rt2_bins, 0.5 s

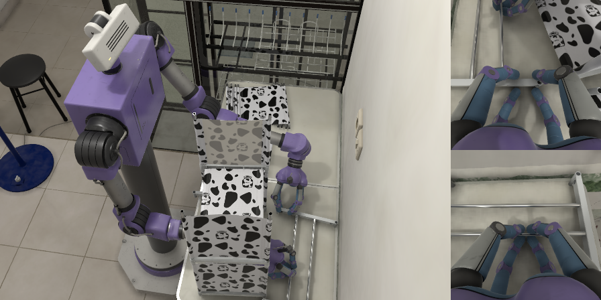R 672 -291 36, 66 1 -75, -53 -70 -48, 14, tips 0 -16 178, 16 0 178, -1 17 178, -17 2 178. L 624 -31 35, -8 -70 -71, -75 -42 50, 44, tips 0 32 178, 32 0 179, 0 -32 178, -32 0 178. Camera 632 -1008 1743, -15 58 -80, 98 19 -4

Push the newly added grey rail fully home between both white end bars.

0 129 128 127 126 128 126 255 128 128 128 128 128 128 128 128 128 128 128 128 128 128 128 128 128 128 197 128 128 128 128 128 128 128 128 128 128 128 128
